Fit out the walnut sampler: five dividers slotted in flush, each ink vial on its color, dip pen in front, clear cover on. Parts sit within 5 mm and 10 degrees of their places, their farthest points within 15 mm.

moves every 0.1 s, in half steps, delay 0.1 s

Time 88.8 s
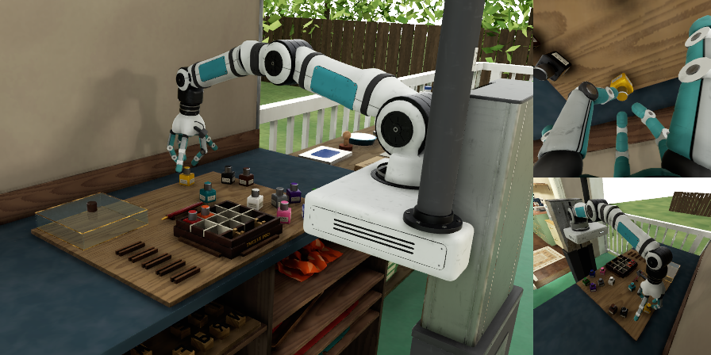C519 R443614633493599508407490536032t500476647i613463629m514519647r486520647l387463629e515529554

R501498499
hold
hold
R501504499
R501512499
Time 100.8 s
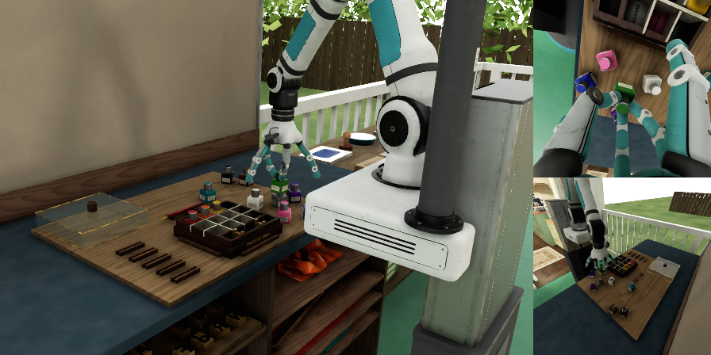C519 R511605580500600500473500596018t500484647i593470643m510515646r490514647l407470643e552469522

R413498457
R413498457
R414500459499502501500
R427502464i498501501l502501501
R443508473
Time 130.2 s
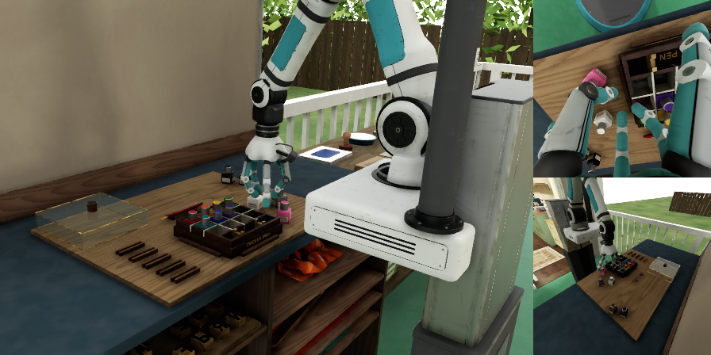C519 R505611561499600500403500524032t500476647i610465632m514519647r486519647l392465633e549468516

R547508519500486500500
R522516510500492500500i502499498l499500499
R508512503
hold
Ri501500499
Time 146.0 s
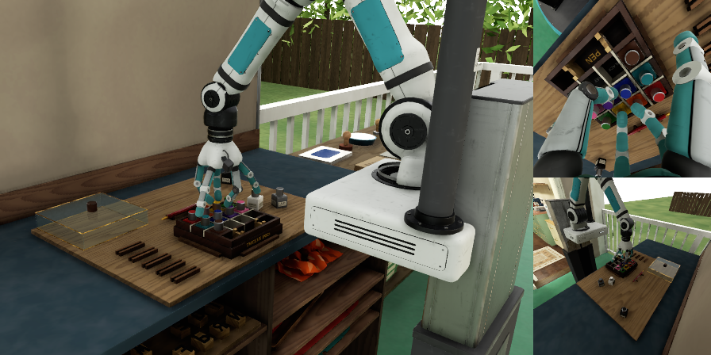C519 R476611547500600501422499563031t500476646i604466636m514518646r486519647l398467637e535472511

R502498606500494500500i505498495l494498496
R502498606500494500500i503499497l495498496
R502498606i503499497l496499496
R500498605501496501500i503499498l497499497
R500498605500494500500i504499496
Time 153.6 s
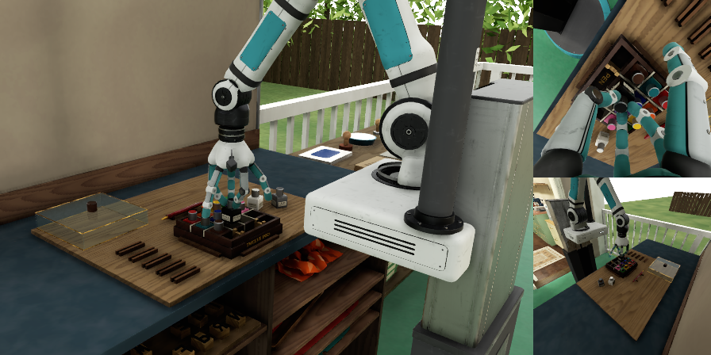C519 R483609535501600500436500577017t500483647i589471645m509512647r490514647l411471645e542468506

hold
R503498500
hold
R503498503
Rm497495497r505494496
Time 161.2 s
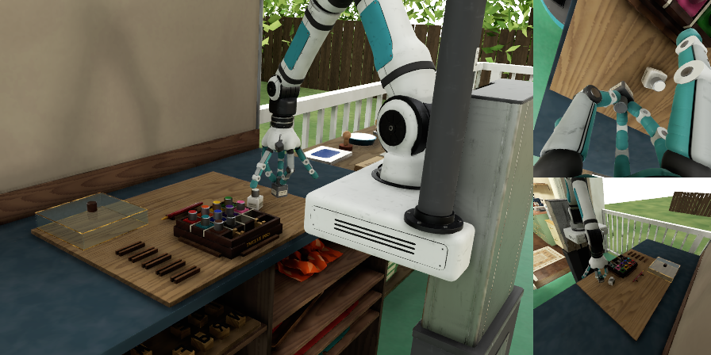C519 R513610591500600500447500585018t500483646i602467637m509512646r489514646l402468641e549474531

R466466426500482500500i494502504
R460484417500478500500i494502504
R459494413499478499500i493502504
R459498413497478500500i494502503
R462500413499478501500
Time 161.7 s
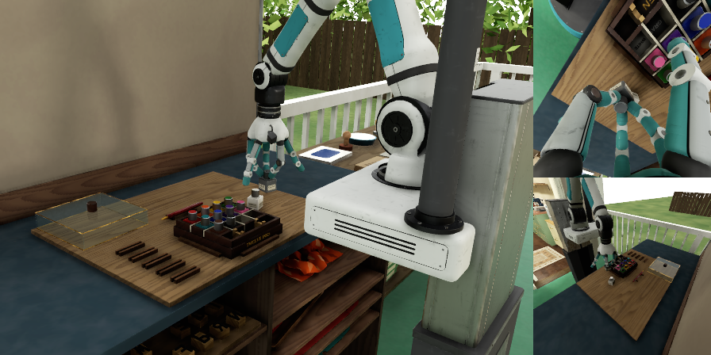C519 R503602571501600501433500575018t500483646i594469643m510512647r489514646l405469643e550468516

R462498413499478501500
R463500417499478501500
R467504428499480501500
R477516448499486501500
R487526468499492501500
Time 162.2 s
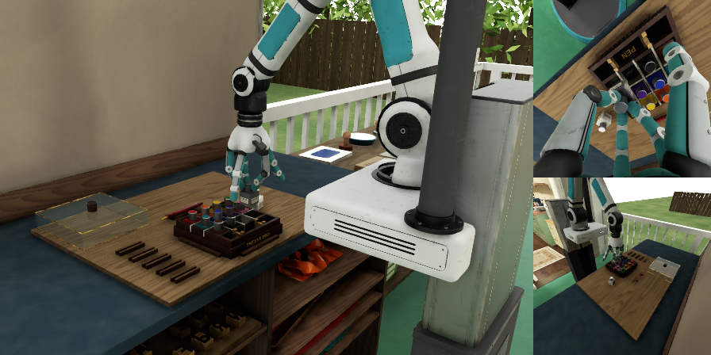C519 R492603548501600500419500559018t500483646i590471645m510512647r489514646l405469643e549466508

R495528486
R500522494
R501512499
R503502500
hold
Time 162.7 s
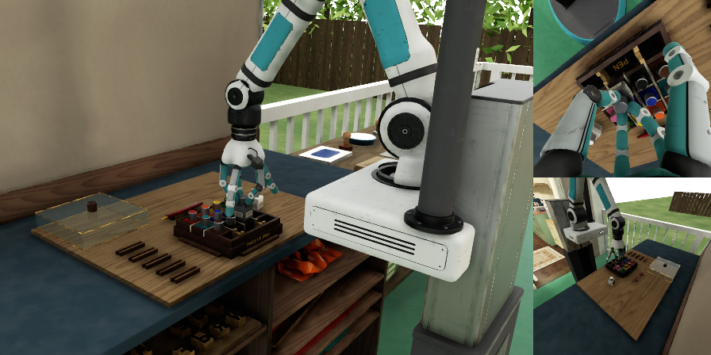C519 R489609543500600500417500556018t500483646i590471645m510512647r490514646l405469643e544468509

hold
hold
hold
R504498502
hold
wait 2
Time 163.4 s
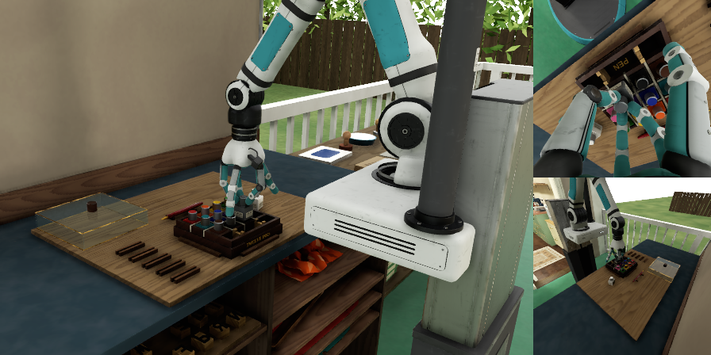C519 R490609544500600500417500556018t500483646i590471645m510512647r490514646l405469643e544468509

R501500501499502501500
R500504503498504504500
R503512503
R503518500
R503526500
R503530500
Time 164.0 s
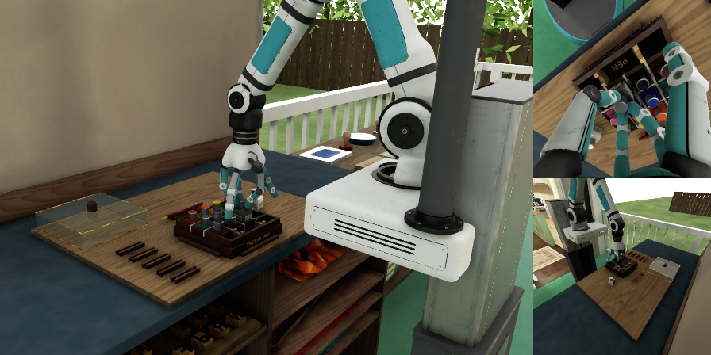C519 R489612544498600499418499558018t500483646i590471645m510512647r489514646l405469643e542469511

R503528500
R503522500t500504499r502497499l496498497
Rt500501499m499499499r501499499l499499499
Rt500499500m500501500r500501500l499500500
R503498500m501501500l499500500
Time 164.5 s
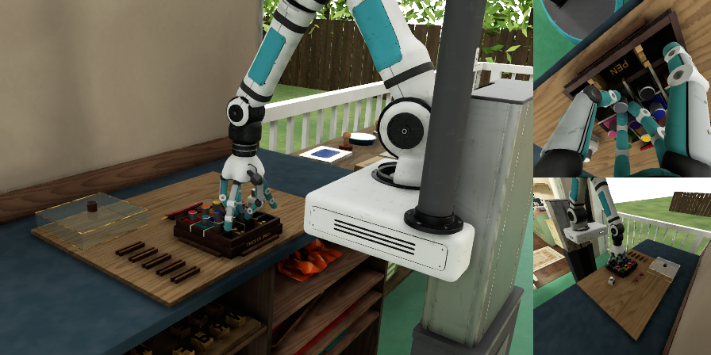C519 R489619544498600499418499558018t500482646i590471645m510512647r489514646l406469644e538472514

R503494500t500499500r499501500
R503484500t500499500m501501500r499501500
R504474504t500499500i504499498m501502500l496499497
R506466519500498500500t500496500m503504500r498503500
R509464537500496500500i508497496m503505500l493498495
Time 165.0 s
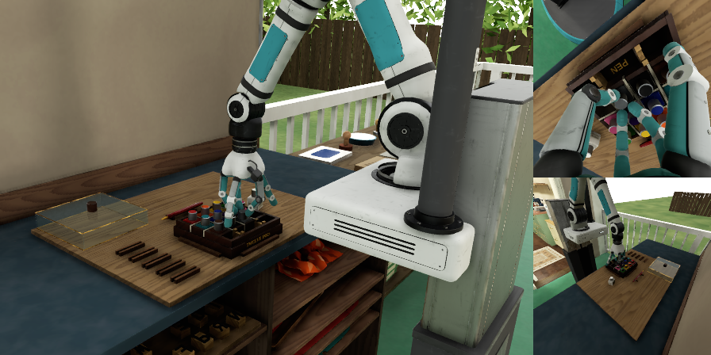C519 R489616544498600499418499558022t500480646i590471644m511514647r488516646l407470644e540470512

R512476562500492500500i513496492l492497494
R516492583500488500500i515495490r499502500l487495491
R518500592501486499500i512496491
R518498594501484499500i509497493l485495488
R518498594501484499500t500499501i506498495l490497492
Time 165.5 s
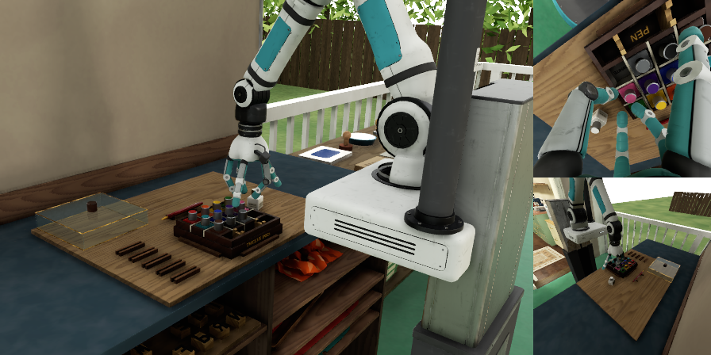C519 R492611562499600499413499550031t500477646i607465634m514519647r486519646l399467639e542471519

R519498590501486499500
R517498579501488499500l496499496
R514500566501490499500
R509508543
R505514520503498500500
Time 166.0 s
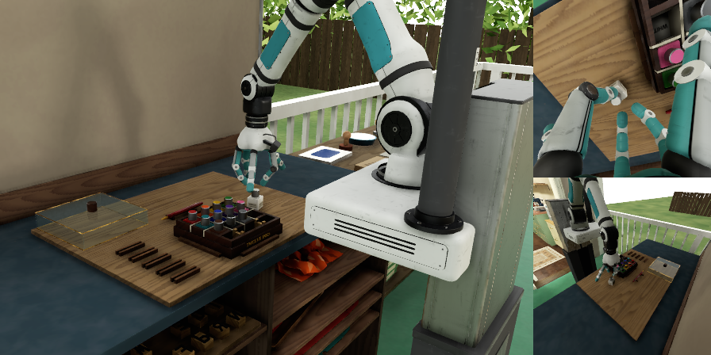C519 R496611586500600499408500538032t500476647i613463629m514519647r486519646l389464631e542477530

R503510506503498500500l499500499
hold
hold
hold
hold
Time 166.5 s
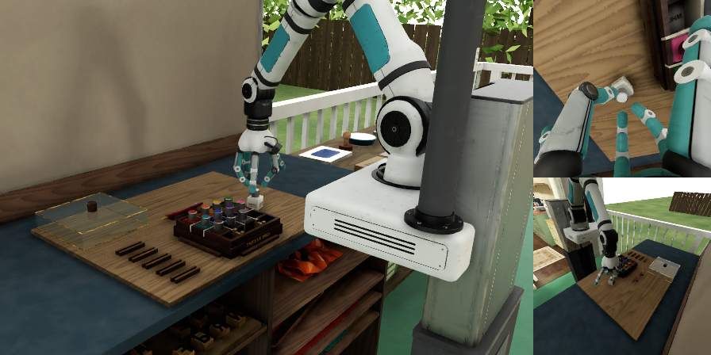C519 R497614588500600500407500537032t500476647i613463629m514519647r486519646l387464629e541478532

hold
hold
R501498499
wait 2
R501506499
R500514500
R501522501
R501524501
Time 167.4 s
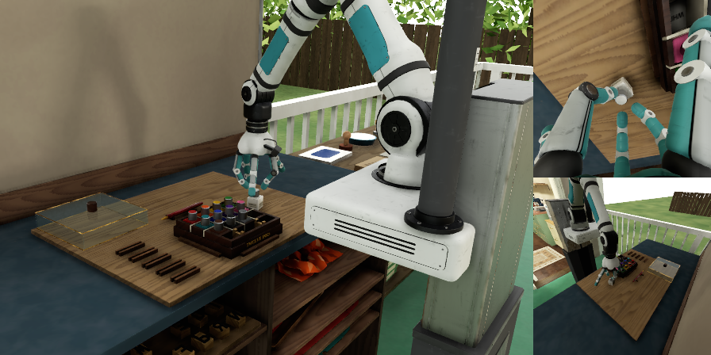C519 R496616588500600500407500537032t500476647i613463629m514519647r486519646l387464629e540479533

R501522499
R501516499
hold
R503500500
Rt500503500m499498500r500499501
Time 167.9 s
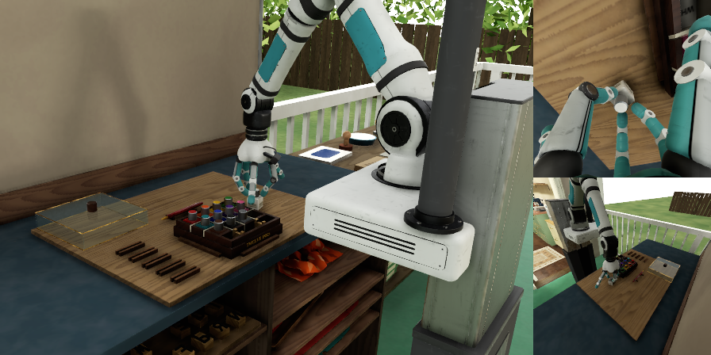C519 R496621588500600500407500537032t500476647i613463629m514519647r486519646l387464629e538481535

Rt500506500m497496500r502497501
Rm497496500
Rt500506500m497496500r503495500
Rt500506500m496495500r504495500
Rt500506499r504495499
Rt500502499m499499499r501498499
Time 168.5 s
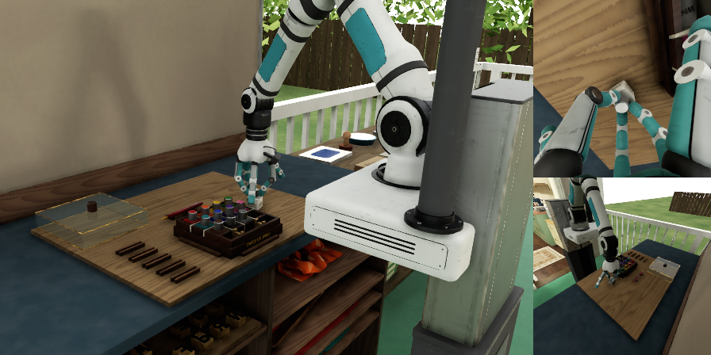C519 R497621589500600500407500537020t500483647i613463629m511514647r489515647l387464629e538481535

R501500499t500505497i499500501m497497497r503496497l502500502
Rt500508495i496501504m496494496r504494496l505501504
Ri493503506l506502505
R503496500i493503506m496495497l506502505
R503482500i494502505l506502505
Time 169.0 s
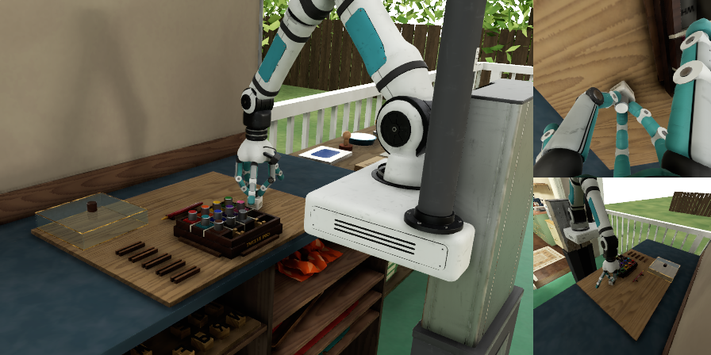C519 R496621588500600500407500537018t500484647i609464632m510513647r489515647l391464632e538482535

R501464499i494502505l506502505
R500440494i494502504l506502504
R501422486500502500500i494502504l506502504
R502428460500510500500i497501502l506502504
R502450434500516500500i495501503l507502504
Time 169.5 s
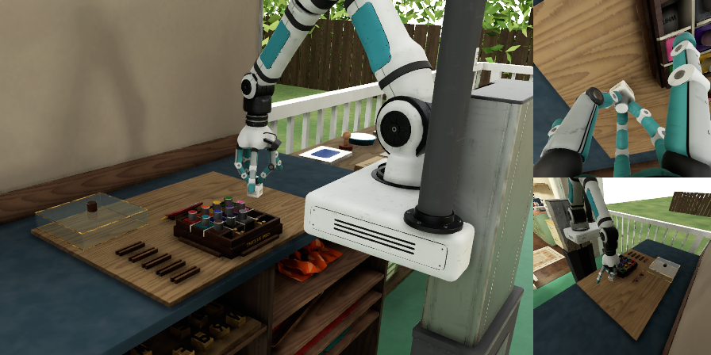C519 R496609587500600500407500538018t500484647i600468640m510514647r489515647l400467639e543476529

R500474411500520500500l507502504
R500492398500522500500l507502504
R501500397497522500500
R503502405499522501500i498501501l504501502
R504512429500516500500
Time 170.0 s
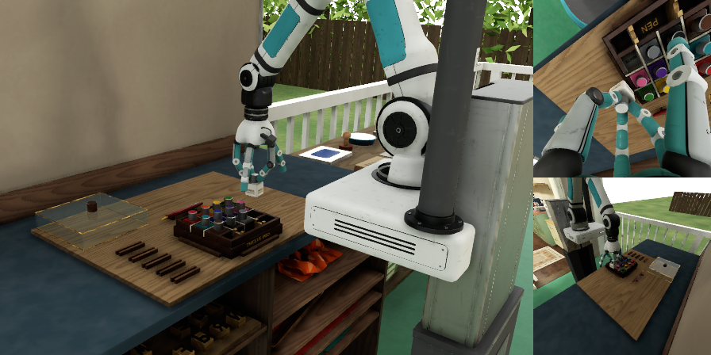C519 R496602563500600501416500554018t500484647i595469643m510514647r489515647l409470644e549467514

R502524458499508501500
R502530482497504500500i498501501
R502528496
R503516500
R503504500
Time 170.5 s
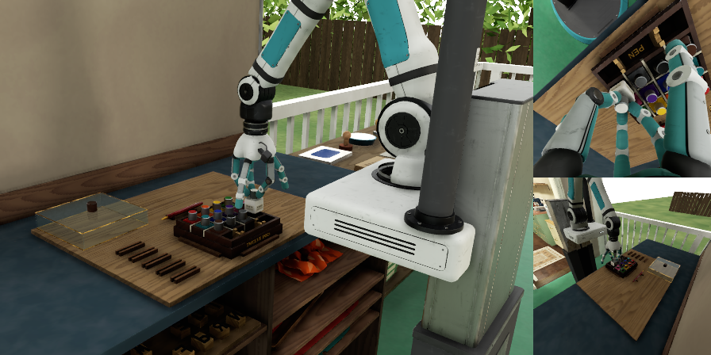C519 R496609552500600500421500562018t500484647i592470644m510514647r489515647l411471645e547468512

Rt500507497i498500501
hold
hold
R503500500503500503500
R503504500504502504500
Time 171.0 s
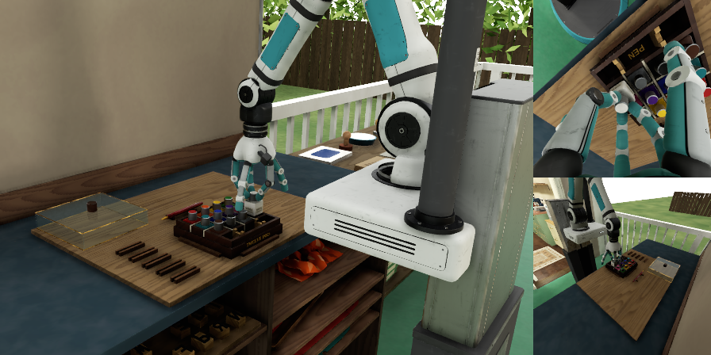C519 R496609552500600500421500561018t500484647i591470645m510514647r489515647l411471645e546468512

R503512500
R503520500
R503526500
R503528500
R503526500
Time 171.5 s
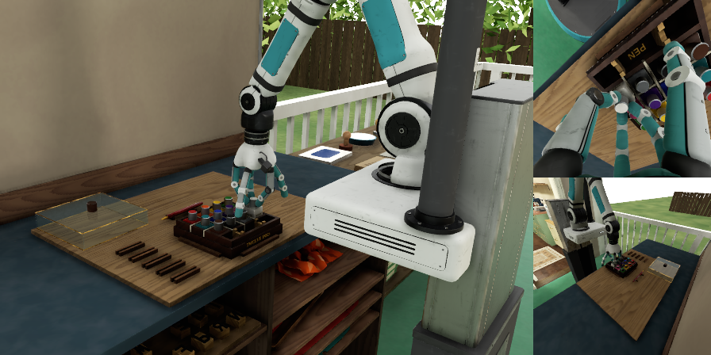C519 R496614552499600502422498562018t500484647i591470645m510514647r489515647l411471645e544469514

R503520500t500505497m497496497r503495497
Rt500502499m499499499r501498499
Rt500499500m500501500r500501500
Rm500501500
R503494500t500499500m501501500r499501500
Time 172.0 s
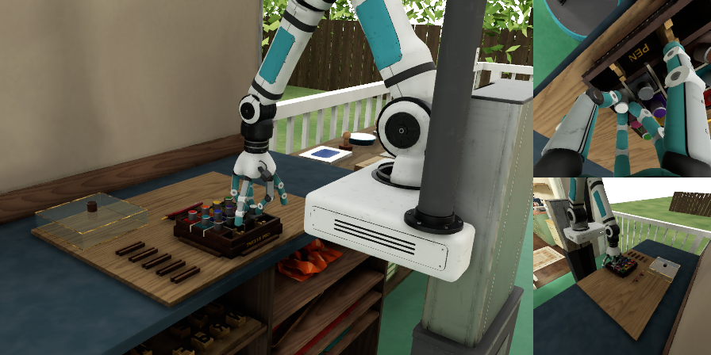C519 R496619552499600502422498562019t500484647i591470645m510514647r489515647l411471645e541471516

R503482500t500499500
R500470500t500499500
R488466505t500499500m501501500r499501500
R468470513499498501500t500498500i508497495r500500499l491497495
R441482524496498501500i513496492l485496491
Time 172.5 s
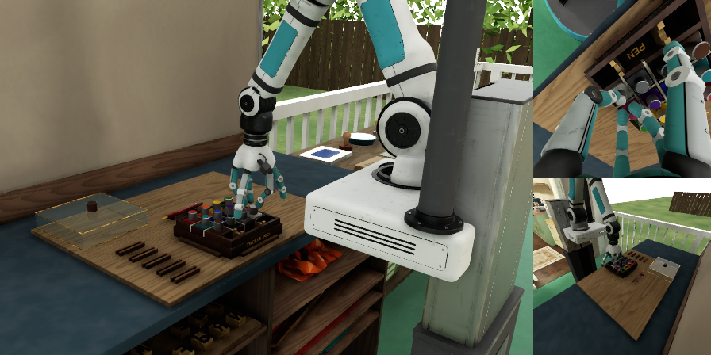C519 R495613552498600502422498562022t500482647i591470645m511515647r488516647l411471645e544469514

R422494533496498501500t500500499i516495489r501499500l484495490
R412500537496498501500i513496491m500499500l486496490
R407500538494498503500i510497492l490497492
R406498536496498504500i507498494l493498494
R409498536496496504500l495498496
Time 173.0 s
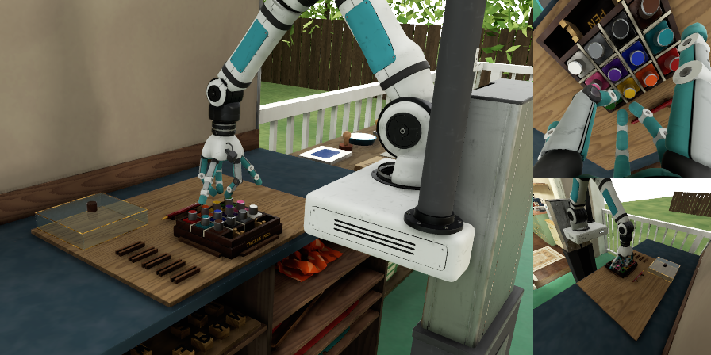C519 R473611561498600497420500561023t500481646i609464633m512516647r489516647l392465633e533477520

R413500535496496504500i504499496
R422508533496498504500
R445526523
R470540511
R488540505
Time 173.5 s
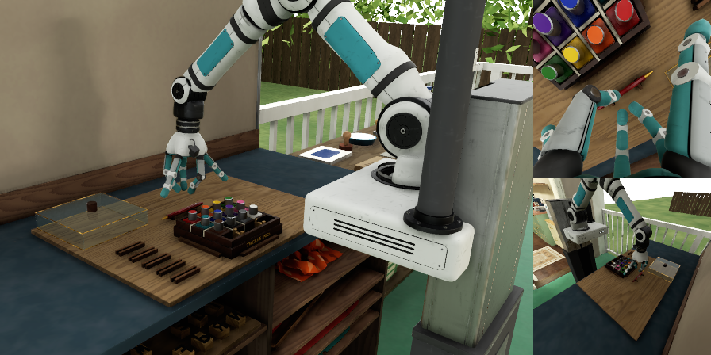C519 R450614569496600493419501559022t500481646i610464632m512515647r489516647l387463629e519490528

R500530503
R504516502
hold
hold
hold
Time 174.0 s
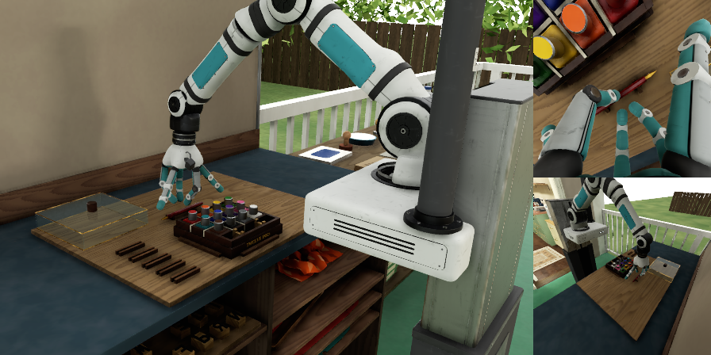C519 R448622570495600493419500559022t500481646i610464631m512515647r489516647l387463629e516494530

hold
R503506500
R503514500499500501500
R501520501
R501524501
R503522500
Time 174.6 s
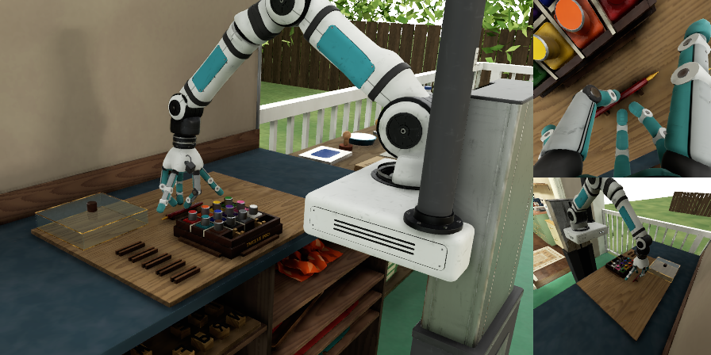C519 R448625570495600493419500559022t500481646i610464631m512515647r489516647l387463629e515496531

R503516500t500501500i502499498m498498499r502498499
R503508500t500504500m496496499r503495499
Rm496496500
Rt500505500m497496500r503496500
Rt500505500m497496500r503496500
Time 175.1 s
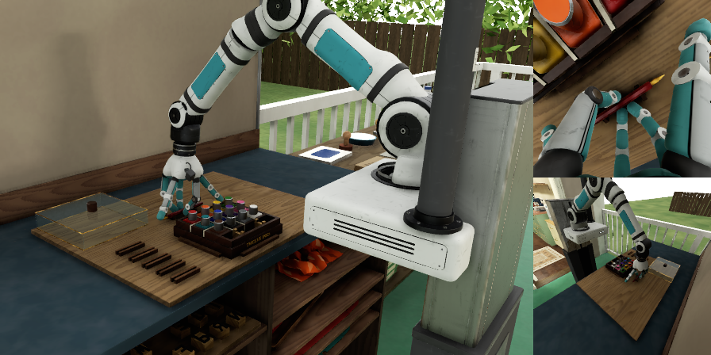C519 R448629570495600493419500559015t500484646i611464631m509512646r491512646l387463629e514498532

Rt500505500m497496500r503496500
Rt500501499m499498499r501499499
Rt500503497i500501500m498497497r502497497l502501502
R503498500i498501501l504501503
R503484500t500506498i498501502m497496498r502496498l505502504
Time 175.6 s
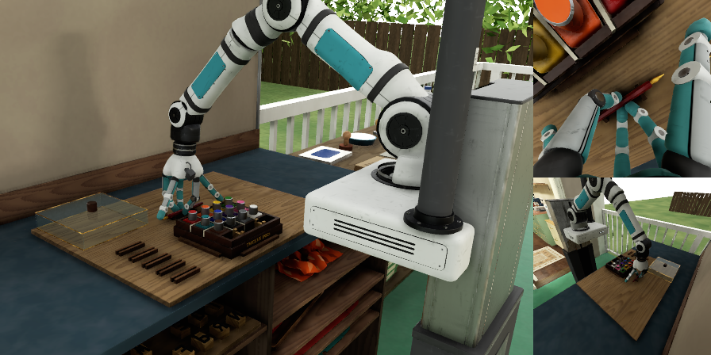C519 R448629570495600493419500559011t500486647i610464631m507510647r492511647l387463629e514498532

R503466500500498500500i499500501m498497499r502497499l504502504
R506442497500494500500t500505498l506502505
R509426495501488501500
R516432488503474500500i499500500m497496498r503496498l502501502
R523448484503460500500l501500501
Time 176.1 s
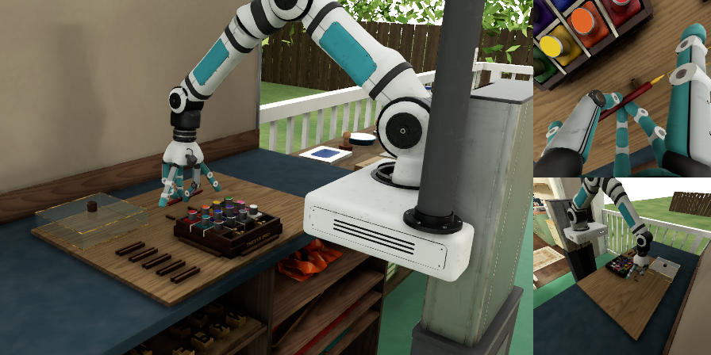C519 R449617570495600493416499555010t500487647i607465634m507511647r492511647l395466636e518491529

R529470479504450502500
R532488476504444502500i496501503m498496498l499499499
R534496475504440502500
R534498475506440500500
R534498475504440499500
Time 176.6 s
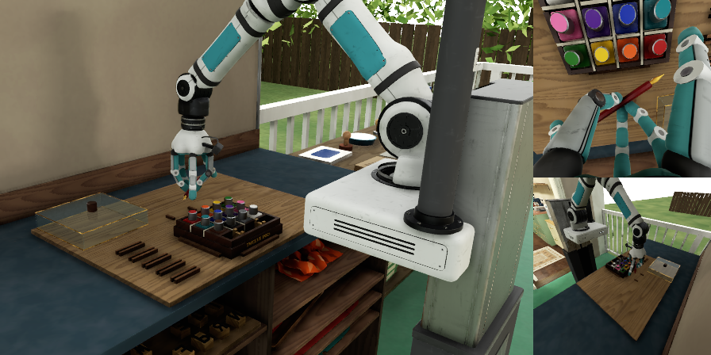C519 R456610564496600495400497509010t500487647i604466637m507510647r493510647l395466636e524483523

R534498475504440499500
R534498475503440500500
R534498475503440500500
R534498475504440499500
R534498475503442497500
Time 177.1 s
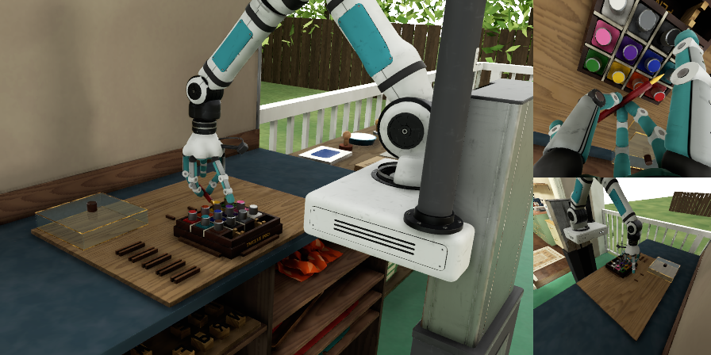C519 R465610557498600498412498452010t500487647i602466638m507510647r493510647l395465636e529478518

R534498475501442499500
R534498475501440499500
R534498475503440497500
R534500472503440497500
R533498473502440496500
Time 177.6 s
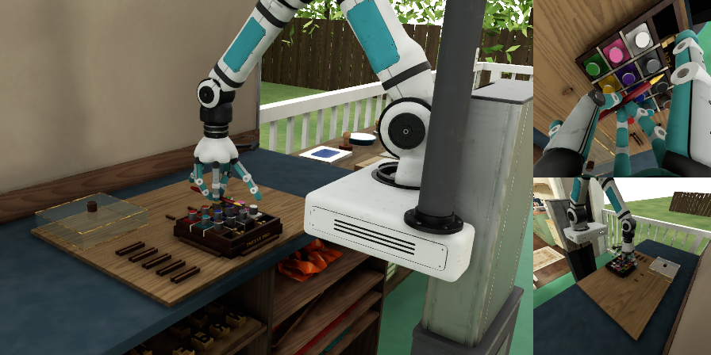C519 R474610550501600501452501412010t500487647i602466638m507510647r493510647l395465636e534473514

R534498475500440497500
R534498475500440497500
R534498475502440496500
R534498475502440496500
R534498475500440497500
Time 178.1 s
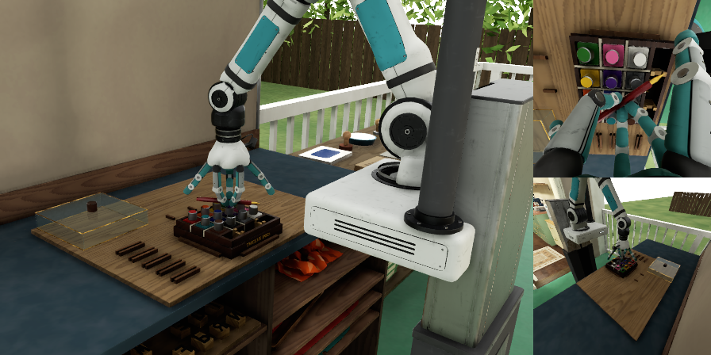C519 R482610542503600503509503400010t500487647i602466638m507510647r493510647l395465636e539470509

R534498475499440496500
R534498475500442494500
R534500475500444494500
R531504478499446496500
R523516484499460496500
